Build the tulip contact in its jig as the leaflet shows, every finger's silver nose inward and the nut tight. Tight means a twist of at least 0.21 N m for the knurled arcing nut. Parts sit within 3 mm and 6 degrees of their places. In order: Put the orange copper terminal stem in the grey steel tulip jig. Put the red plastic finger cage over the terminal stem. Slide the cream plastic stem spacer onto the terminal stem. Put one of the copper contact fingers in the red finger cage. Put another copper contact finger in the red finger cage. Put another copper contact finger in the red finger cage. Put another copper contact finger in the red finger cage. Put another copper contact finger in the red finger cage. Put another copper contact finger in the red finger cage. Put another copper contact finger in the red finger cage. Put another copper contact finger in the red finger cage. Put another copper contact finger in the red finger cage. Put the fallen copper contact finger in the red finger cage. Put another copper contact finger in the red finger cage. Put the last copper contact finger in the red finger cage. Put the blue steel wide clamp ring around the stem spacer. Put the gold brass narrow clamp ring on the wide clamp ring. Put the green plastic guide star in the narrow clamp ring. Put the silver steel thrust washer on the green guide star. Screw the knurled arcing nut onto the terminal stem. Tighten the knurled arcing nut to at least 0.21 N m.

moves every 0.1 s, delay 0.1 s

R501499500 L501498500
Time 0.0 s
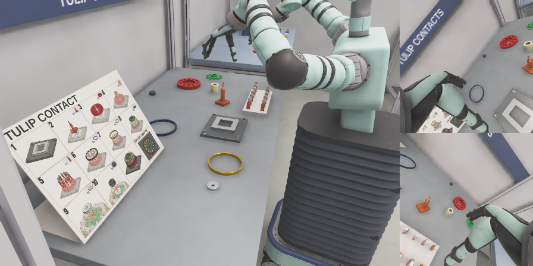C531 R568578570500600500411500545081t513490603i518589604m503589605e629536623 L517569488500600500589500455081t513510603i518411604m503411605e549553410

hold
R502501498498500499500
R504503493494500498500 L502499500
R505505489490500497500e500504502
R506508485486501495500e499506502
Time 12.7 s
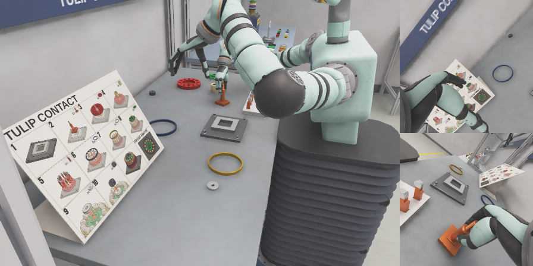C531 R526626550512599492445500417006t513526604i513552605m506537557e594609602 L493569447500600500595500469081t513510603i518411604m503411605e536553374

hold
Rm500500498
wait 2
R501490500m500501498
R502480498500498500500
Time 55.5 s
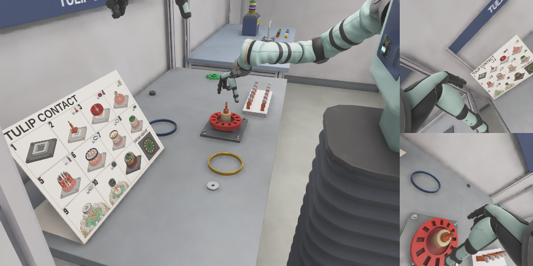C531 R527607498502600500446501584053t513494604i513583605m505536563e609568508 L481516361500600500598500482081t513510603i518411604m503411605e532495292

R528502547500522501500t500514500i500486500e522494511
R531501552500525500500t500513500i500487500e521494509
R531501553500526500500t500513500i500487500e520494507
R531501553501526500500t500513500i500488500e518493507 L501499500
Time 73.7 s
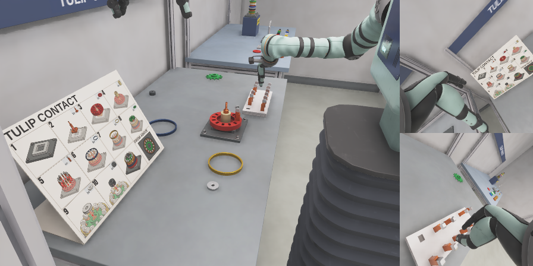C531 R567611539501600500508500600006t513526604i513553605m506536562e640564511 L481516362500600500598500482081t513510603i518411604m503411605e532495292

R528517538500517501500
R519518525500515501500
R511514513501511500500e496503499
R504506504501506500500
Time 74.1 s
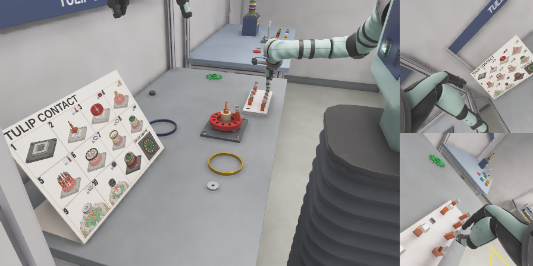C531 R577619552500600500530501596006t513526604i513553605m506537562e642564511 L481516362500600500598500482081t513510603i518411604m503411605e532495292

R501500500
hold
hold
R501499499
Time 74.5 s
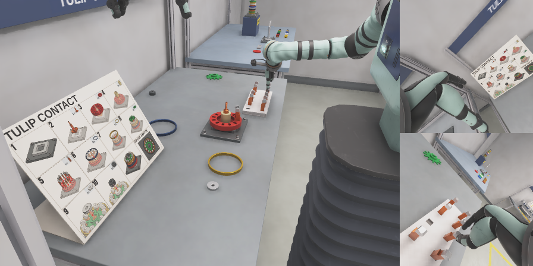C531 R577619552499600500531500595006t513526604i513553605m506537562e642564511 L481516362500600500598500482081t513510603i518411604m503411605e532495292

hold
hold
R500505499t500502500i500497500
R500511498500500499500t500504500i501495500
R500510499
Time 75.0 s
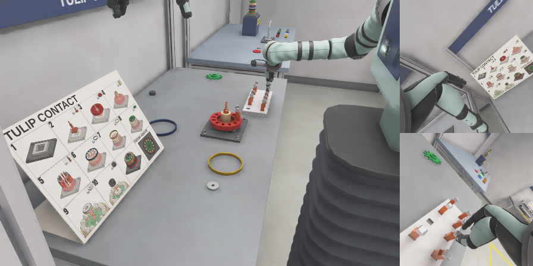C531 R577621552500600500531500595005t513527604i513552605m506537562e641566510 L481516362500600500598500482081t513510603i518411604m503411605e532495292

R500505499t500504500i501495500
R501501499t500504500i500498500
Rt500503499i500496499
Rt501506498i501493497m500500498
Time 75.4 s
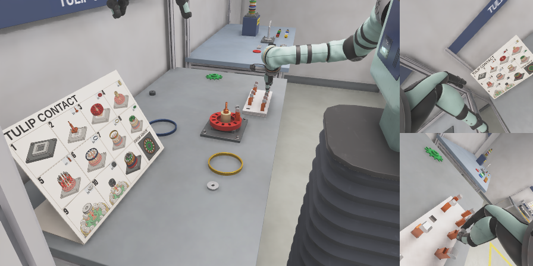C531 R576624552500600500531500595000t513530605i513549606m506537562e640566510 L481516362500600500598500482081t513510603i518411604m503411605e532495292

Rt501508497i502490496m500500497
hold
Rt501510497m500500497
R501497499i501491497m500500497
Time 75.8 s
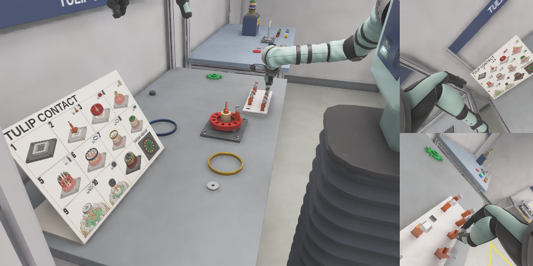C531 R576624552500600500531500595000t513530604i514547605m506537560e640566510 L481516362500600500598500482081t513510603i518411604m503411605e532495292

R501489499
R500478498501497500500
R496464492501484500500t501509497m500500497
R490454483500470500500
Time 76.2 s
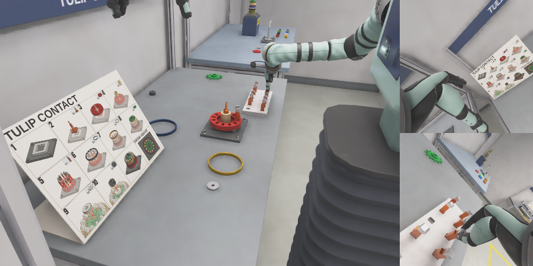C531 R576618551500600501526499597000t513530604i513547605m506537557e644562512 L481516362500600500598500482081t513510603i518411604m503411605e532495292

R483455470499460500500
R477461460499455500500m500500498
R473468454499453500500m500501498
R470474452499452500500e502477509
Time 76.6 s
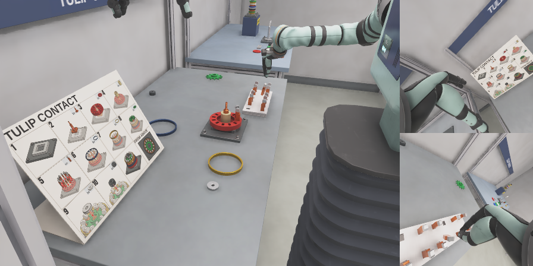C531 R567600537500600501466499594000t513534603i514543604m506537554e650550516 L481515362500600500598500482081t513510603i518411604m503411605e532495292

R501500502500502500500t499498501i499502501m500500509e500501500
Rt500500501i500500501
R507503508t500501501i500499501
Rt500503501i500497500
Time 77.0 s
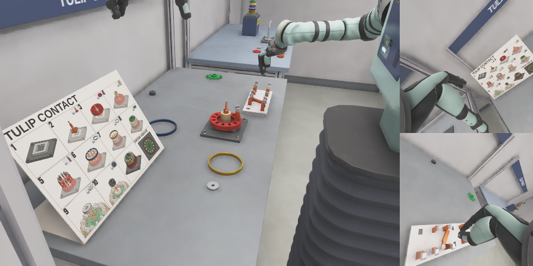C531 R566599535500600501459499591000t513533604i514544605m506537561e650550516 L481516362500600500598500482081t513510603i518411604m503411605e532495292

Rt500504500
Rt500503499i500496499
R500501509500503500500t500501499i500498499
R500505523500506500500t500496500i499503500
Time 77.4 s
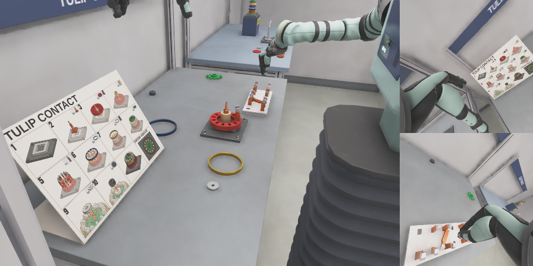C531 R566599536500600501460499591000t513534605i514544606m506537562e650550516 L481515362500600500598500482081t513510603i518411604m503411605e532495292

R500511538500513500500t500493500i499509500
R500517550500523500500t500493500i498513501
R500524551500532501500i499509500
R500529545501538501500
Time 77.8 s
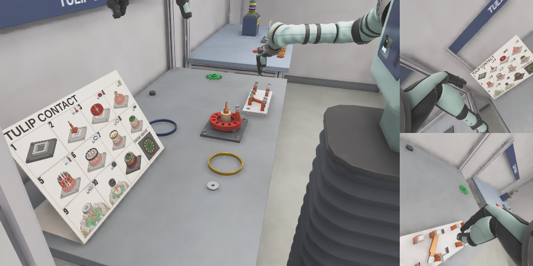C531 R566606554500600499486501599004t512528605i513551606m506537563e640557516 L481516362500600500598500482081t513510603i518411604m503411605e532495292

R500529531501534500500
R500526515501524500500
R501517504502513500500
R502506500502506500500
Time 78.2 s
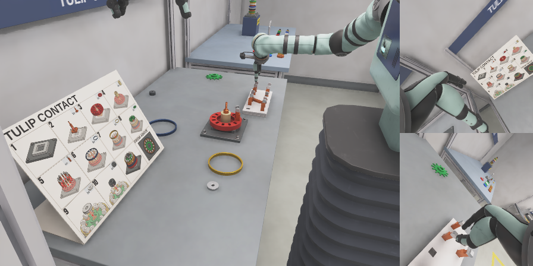C531 R565618566500600499529501596007t512526605i513553606m506537563e627564513 L480516362500600500598500482081t513510603i518411604m503411605e532495292

R502500499
hold
hold
hold
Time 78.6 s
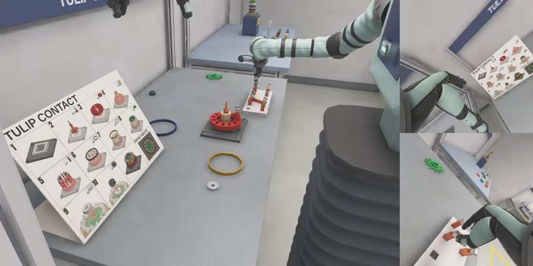C531 R566619566500600500532500595007t512526605i513553606m506537563e626565512 L481515362500600500598500482081t513510603i518411604m503411605e532495292

R499505499t500505500i500494500
R499511498501500500500t500506500i501493500
R501510499t500506500i501492500
R501505499t500506500i501492499
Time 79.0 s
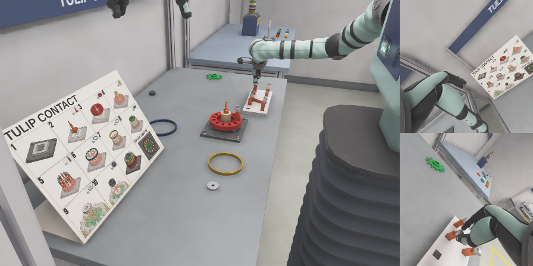C531 R565623566500600501532499595001t512529605i513549606m506537563e625566511 L481516362500600500598500482081t513510603i518411604m503411605e532495292

Rt501504499i501494498
Rt501508497i502491496m500499498
Rt501511495i502489495m500500497
Rt501513495i501492496
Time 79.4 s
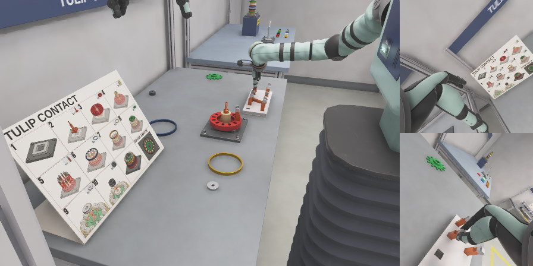C531 R565624566500600501532499595000t513528605i514545606m506537562e625566511 L481516362500600500598500482081t513510603i518411604m503411605e532495292

R501499500t501512496m500500497
Rm500500497
R501493499
R501485499
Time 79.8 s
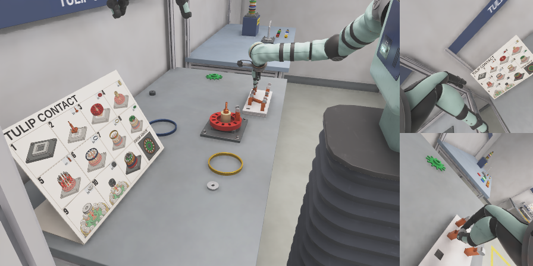C531 R565624566500600501532499595000t512530604i513547606m506537558e625566511 L481516362500600500598500482081t513510603i518411604m503411605e532495292

R499474495500493500500i502490497m500500497
R496462488500480500500e523482511
R492459476500468500500
R487463462500460500500m500500498
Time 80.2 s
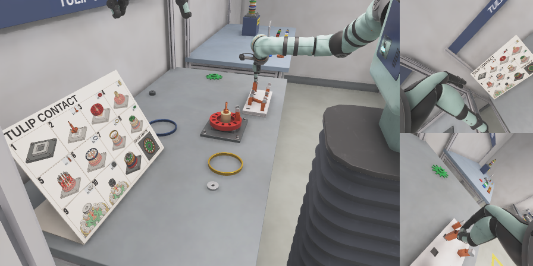C531 R564611563500600502511498599000t512530604i514547606m506537555e634560515 L481516362500600500598500482081t513510603i518411604m503411605e532495292

R484470453499457500500
R481477447499456500500
R479482445499455500500
R479486444499455499500
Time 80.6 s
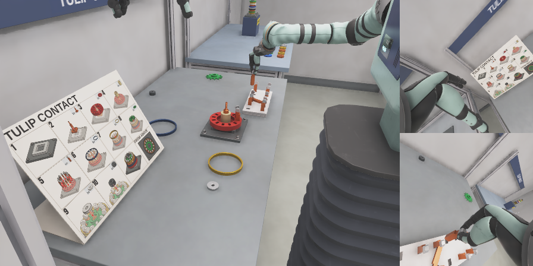C531 R556600542499600502449498586000t512530604i514547606m506537554e643552518 L481515362500600500598500482081t513510603i518411604m503411605e532495292

R478489443499456500500
R478492443498456500500
R479494443499455500500
R480497443499455500500
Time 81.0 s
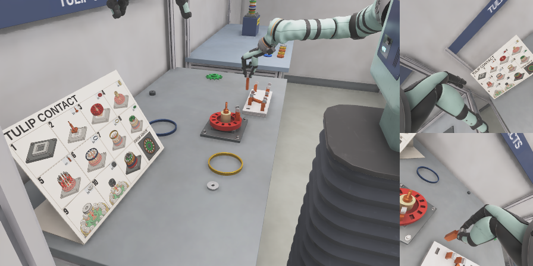C531 R545596517500600501406500535000t512530604i514547606m506537554e640549519 L481516362500600500598500482081t513510603i518411604m503411605e532495292

R480499445498455500500t503510497i501489496m500501499
R480501448498455500500
R482503453499456500500e466513496
R485506460499458500500e465517492
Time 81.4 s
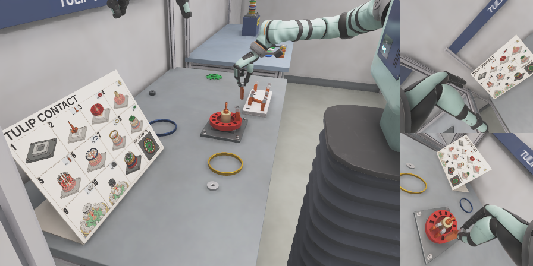C531 R536597494500600501405501469000t513530604i513547606m506538553e627551519 L481516362500600500598500482081t513510603i518411604m503411605e532495292

R490512472499467500500e472516491
R495520486499480501500e484515491
R499525496499491501500
R502526499
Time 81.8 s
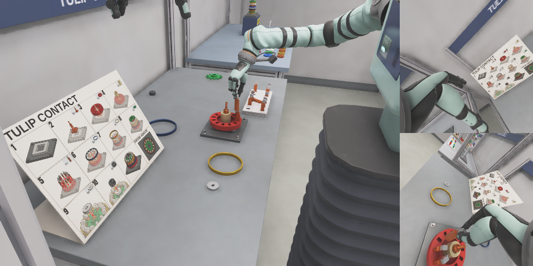C531 R532605485500600500426500433000t514530604i513547606m506538553e619558516 L481516362500600500598500482081t513510603i518411604m503411605e532495292

R502520499
R501509500
hold
hold
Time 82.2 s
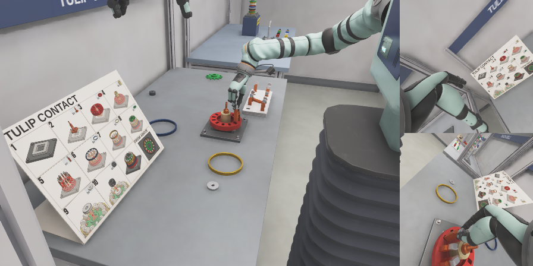C531 R532612485500600500427500432000t514530604i513547606m506538553e619561514 L481515362500600500598500482081t513510603i518411604m503411605e532495292

hold
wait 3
R501499500
Rt500510497
hold
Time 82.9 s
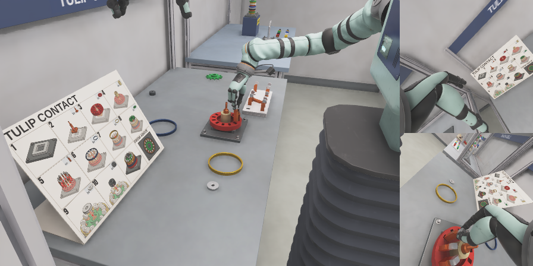C531 R532612485500600500427500432000t514530604i513547606m506538553e619561514 L481516362500600500598500482081t513510603i518411604m503411605e532495292

hold
R502499500499500501500
R503502500498499503500
R502504500498499503500
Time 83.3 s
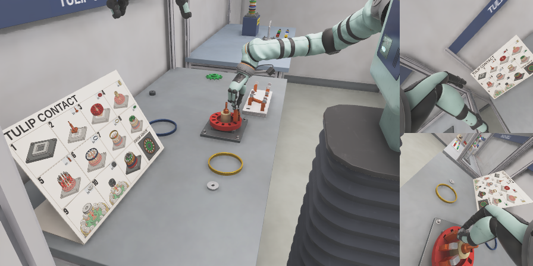C531 R532613485498600499427498432000t513530604i513547606m506538553e620562514 L481516362500600500598500482081t513510603i518411604m503411605e532495292

R502504500
R501503500499500501500
R501504500
R501505500
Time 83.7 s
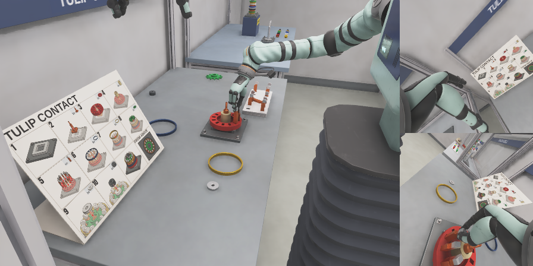C531 R533615485496600497427495432000t513530604i513547606m506538553e621564513 L481516362500600500598500482081t513510603i518411604m503411605e532495292

R501504500
R501503499
R501501499
hold
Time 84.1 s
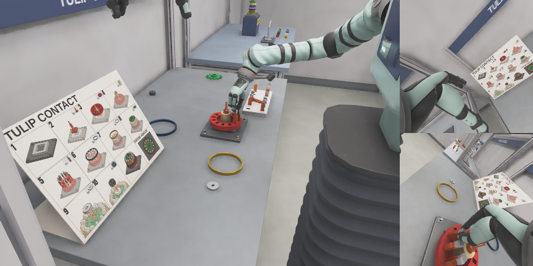C531 R532617485496600497427495432000t513530605i513547606m506538553e621565512 L481516362500600500598500482081t513510603i518411604m503411605e532495292

hold
Rt501505498i501494498
Rt500501500i500499500
R501498500t500499500i500501500
Rt500499500i500502500
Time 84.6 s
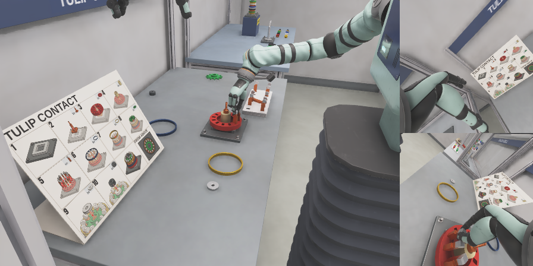C531 R532617485496600497427495432001t513529605i513548606m506538553e621565512 L481516362500600500598500482081t513510603i518411604m503411605e532495292

Rt500498500i500502500
Rt500497500i500503500
Rt500495500i499505500m500500502
Rt500496500i499504499m500499505
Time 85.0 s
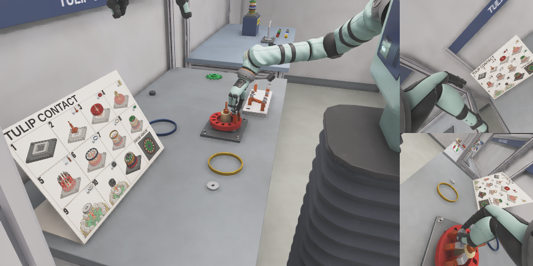C531 R532617485496600497427495432004t512527605i513550606m506538553e621565512 L481516362500600500598500482081t513510603i518411604m503411605e532495292

Rm500499504
Rt500497500i500501499m499499506
R502493500t500497500m499501503
R502482501500499500500t500496500m500501503
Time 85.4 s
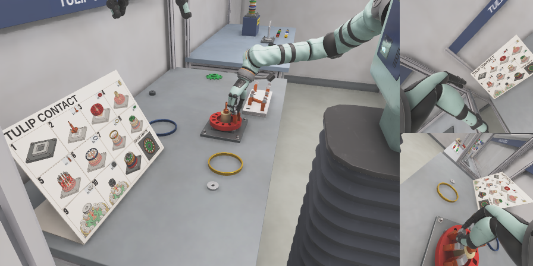C531 R532617485496600497427495432007t513525604i513554605m505537558e621564512 L481516361500600500598500482081t513510603i518411604m503411605e532495292

R508474508501496500500m500500502
R519472521501491499500t500501500i500499500
R530479532500487499500t500503500
R537491540500486499500m500500501
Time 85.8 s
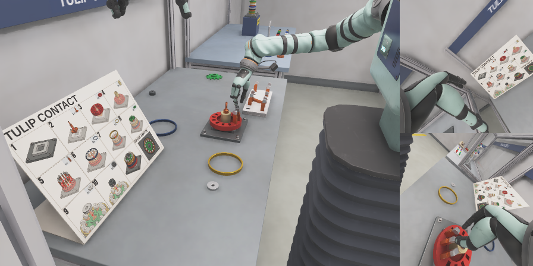C531 R538607491497600498434496425010t513523604i513554605m505537561e627555518 L481516362500600500598500482081t513510603i518411604m503411605e532495292

R539502544501486499500m500500501
R539510545501485498500
R539515544501486498500
R537519541501486499500
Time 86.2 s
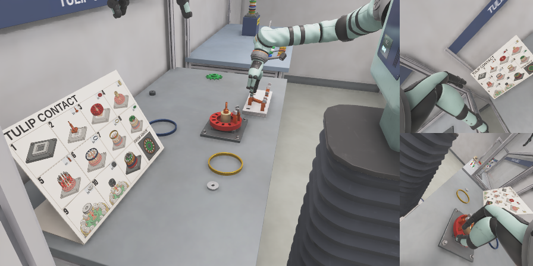C531 R555609510499600498452498412007t513525604i513553605m505537562e635550519 L481515362500600500598500482081t513510603i518411604m503411605e532495292

R531521534502487499500
R521521522502490499500
R512516511501494499500
R506508504501497499500
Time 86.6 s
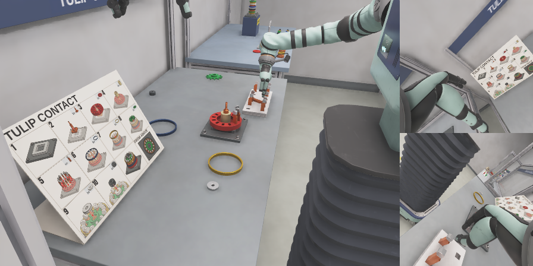C531 R567618523499600500467499406007t513525604i513553605m505537562e635553518 L481516362500600500598500482081t513510603i518411604m503411605e532495292

hold
hold
hold
R501499500
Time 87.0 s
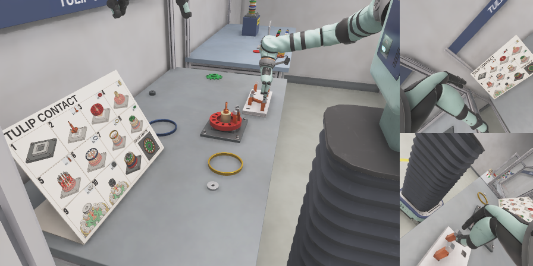C531 R567619524500600500468500405007t513525604i513553605m505537562e634553518 L481516362500600500598500482081t513510603i518411604m503411605e532495292

hold
R500501499t500504500i500496500
R500507498
R501510498500499501500t500504500
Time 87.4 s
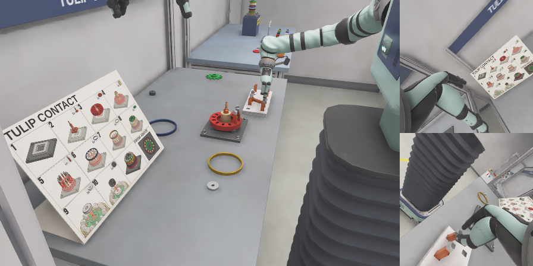C531 R567621524500600500468500405003t513528604i513551605m505537562e634554518 L481516362500600500598500482081t513510603i518411604m503411605e532495292

R501507499t500504500i501496500
R501504499t500504500i501496500
Rt500501500i500499500
Rt500504498i500496498
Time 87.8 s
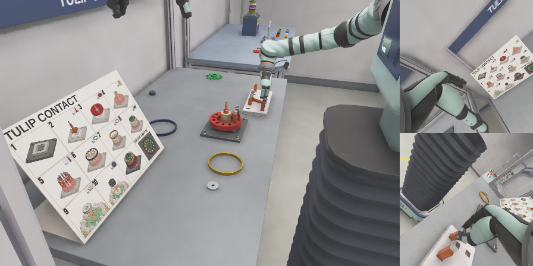C531 R567624523499600500469500405000t513530605i514549606m505537562e633556517 L481516362500600500598500482081t513510603i518411604m503411605e532495292

Rt501508497i501492497m500500497
Rt501509497
Rt501509497i501492497
Rm500500497
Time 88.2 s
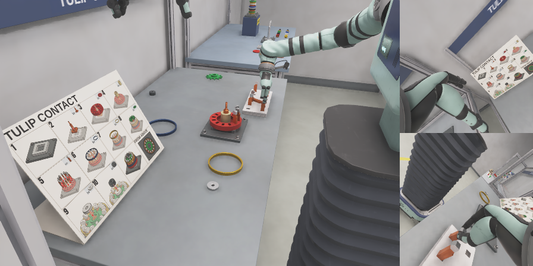C531 R567624523499600500469500405000t513531604i513548605m505537559e633556517 L481516362500600500598500482081t513510603i518411604m503411605e532495292

R500494499
R500485499m500500497
R497476496500506500500
R488469490500518500500
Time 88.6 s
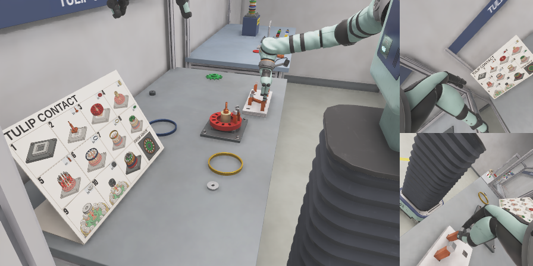C531 R566619523499600500466500406000t513531604i513548605m505537556e635553518 L481516362500600500598500482081t513510603i518411604m503411605e532495292

R478468483500529500500m500500498
R471473478500538500500
R468480477500544500500e509491502
R469485478500545501500m500500498e504492502
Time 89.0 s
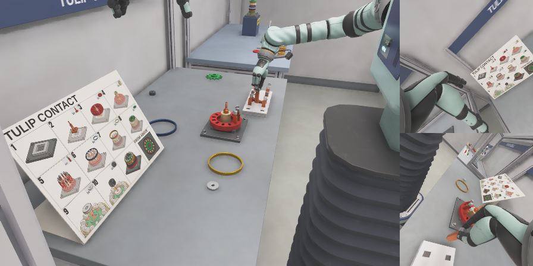C531 R555608515502600502422502438000t513531604i513548605m505537555e640547520 L481515362500600500598500482081t513510603i518411604m503411605e532495292

R471488479500544502500e497495502
R473491479499544502500e492506499
R475494480499545502500e486524493
R477495483500545501500
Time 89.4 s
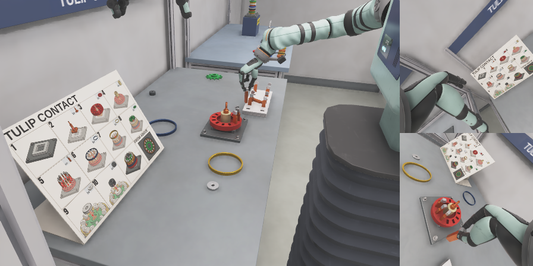C531 R542605506502600500400502500000t513531604i513548605m506537553e637550519 L481516362500600500598500482081t513510603i518411604m503411605e532495292

R479497485501545502500
R482500487501545502500
R486503490501539501500
R492505494501529500500
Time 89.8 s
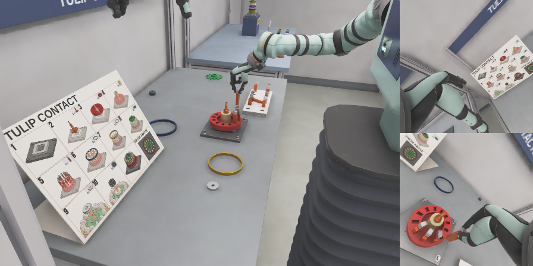C531 R534605501500600499420501560000t513531604i513548605m506537553e624566511 L481516362500600500598500482081t513510603i518411604m503411605e532495292

R497506497501519500500
R499503499501509500500
R501500499501503500500
hold
